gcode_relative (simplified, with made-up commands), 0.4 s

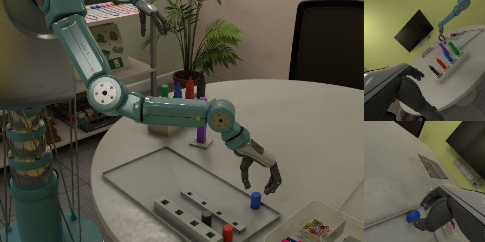R 328 -737 71, 0 0 -100, 62 -78 0, 35, tips 15 22 124, 21 72 126, 4 72 125. L 592 103 234, 4 -26 -97, -17 95 -26, 96, tips 15 12 123, 21 -106 124, 4 -106 125. Base. Camera -444 -1375 747, 56 69 -45, 78 -62 2

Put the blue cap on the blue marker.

T1 G91 G1 X0.1 Y1.3 Z-15.6 A0.0 B0.0 C0.0 S35.3
